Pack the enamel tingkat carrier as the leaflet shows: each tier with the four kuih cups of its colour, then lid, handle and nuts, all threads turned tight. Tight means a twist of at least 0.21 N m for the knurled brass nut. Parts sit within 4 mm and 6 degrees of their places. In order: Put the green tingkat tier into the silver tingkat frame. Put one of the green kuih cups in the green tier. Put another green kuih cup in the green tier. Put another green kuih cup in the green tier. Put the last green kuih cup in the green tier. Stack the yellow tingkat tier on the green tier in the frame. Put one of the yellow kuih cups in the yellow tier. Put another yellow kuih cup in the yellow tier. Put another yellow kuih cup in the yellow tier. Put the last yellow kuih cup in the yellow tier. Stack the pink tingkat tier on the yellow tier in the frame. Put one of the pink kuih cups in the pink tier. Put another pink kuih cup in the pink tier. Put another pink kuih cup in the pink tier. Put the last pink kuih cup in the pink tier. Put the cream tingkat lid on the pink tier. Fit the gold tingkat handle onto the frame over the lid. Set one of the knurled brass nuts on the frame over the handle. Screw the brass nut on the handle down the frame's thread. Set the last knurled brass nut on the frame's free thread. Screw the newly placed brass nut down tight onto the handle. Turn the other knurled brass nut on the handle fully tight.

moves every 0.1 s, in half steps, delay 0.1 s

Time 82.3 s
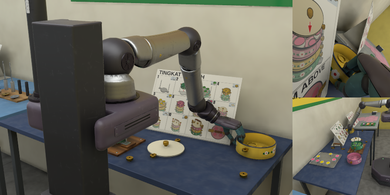C517 R594657597529595491592469474000t516540624i520556625m504553625r487555622l472564609e534544557

R499430498t500512496i500491497m500497499r501498499
R499422498t500513495
R501428497499500498500t500515494i500489496m500496498
R501448497t501518493i500488495
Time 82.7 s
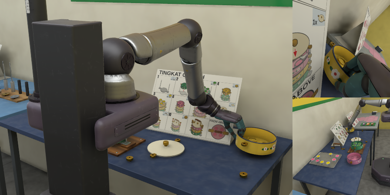C517 R594648597529595492592470474000t516540624i520556626m504553625r488554621l472562609e534536556

R501470497
Rm501496498
hold
hold
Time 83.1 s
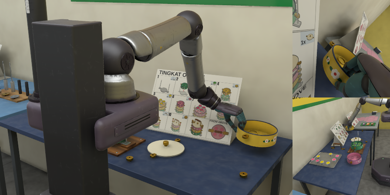C517 R594642597530595492592469474000t516540624i521556625m504552625r488554621l472562609e534531555

R499480498
R495460499
R483428498499494498500
R464404498499488498500
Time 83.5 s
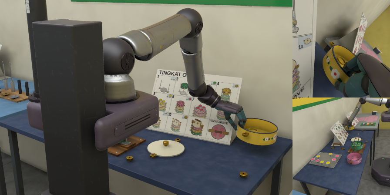C517 R594638597530595492592469474000t516540624i521556625m504552625r488554621l472562609e534529554

R427394498499476498500
R391398496499464498500
R359418497498452497500
R342436495498446497500
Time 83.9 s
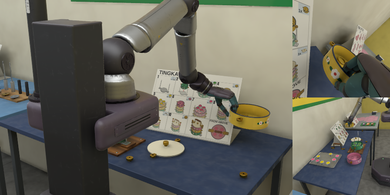C517 R582622597531595496594469488000t516540624i521556625m504552625r488554621l472562609e530512551

R330452495499442498500t499518493i499488495r500499500e439418487
R330458495499442498500
R329460493499440498500
R330458495501440497500
